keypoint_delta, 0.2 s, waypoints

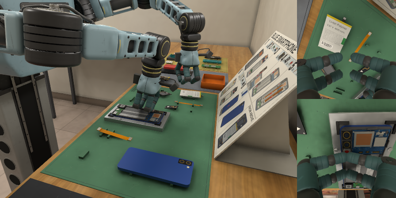R -5 335 622, -12 99 4, -32 0 -95, 0, tips 19 -5 107, 19 6 107, -19 5 108, -19 -6 109. L 146 286 746, 0 100 0, 20 0 -98, 12, tips 19 14 109, 19 -14 109, -19 -14 109, -19 14 109. Base. Camera 349, 1 42 91, 100 -2 0

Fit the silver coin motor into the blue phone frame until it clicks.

R501487499498500501497500501t500504499i500492497m500493495r500508494 L501500500501500495499500504t500501501i500499500m500500500r500500500 B500500500
